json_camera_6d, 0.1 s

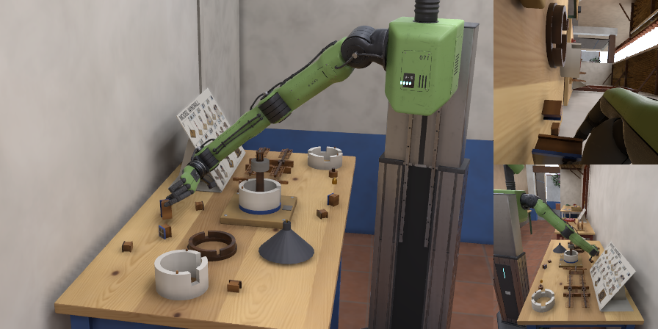R -243 117 1995, -78 59 -20, 30 8 -95, 10, tips 16 30 124, 15 65 125, 7 44 65, -10 41 57. Base. Camera 1643, 0 -94 -34
{"arm": {"position": [-0.243, 0.117, 1.995], "rotation": [0.545, 0.804, 0.238, 0.297, 0.079, -0.951], "gripper": 0.010, "thumb": [0.016, 0.030, 0.124], "index": [0.015, 0.065, 0.125], "middle": [0.007, 0.044, 0.065], "ring": [-0.010, 0.041, 0.057]}, "base": [0.000, 0.000, 0.000]}

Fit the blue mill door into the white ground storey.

{"arm": {"position": [-0.242, 0.092, 1.986], "rotation": [0.545, 0.804, 0.239, 0.300, 0.079, -0.951], "gripper": 0.000, "thumb": [0.017, 0.043, 0.120], "index": [0.017, 0.054, 0.122], "middle": [0.007, 0.044, 0.064], "ring": [-0.010, 0.041, 0.057]}, "base": [0.000, 0.000, 0.000]}
